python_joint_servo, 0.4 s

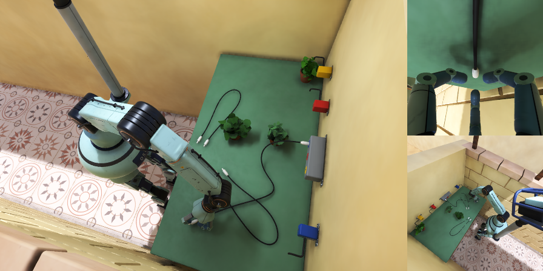R joints 16 54 88 -29 58 88, 422 -235 28, -43 -33 -84, 20 -94 27, 32, tips 0 -24 132, 21 12 133, -21 12 132. Torso joints 314. Base. Camera 651 -341 1043, -26 42 -87, 95 28 -15
arm.servo_j([0.271, 0.935, 1.542, -0.510, 1.010, 1.531])
arm.gripper.move(0.032)
arm.move_thumb(0.000, -0.024, 0.132)
arm.move_index(0.021, 0.012, 0.133)
arm.move_middle(-0.021, 0.012, 0.132)
torso.move(0.314)
base.move(0.000, 0.000, 0.000)

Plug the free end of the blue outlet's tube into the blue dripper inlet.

arm.servo_j([0.273, 0.982, 1.537, -0.545, 0.988, 1.562])
arm.gripper.move(0.033)
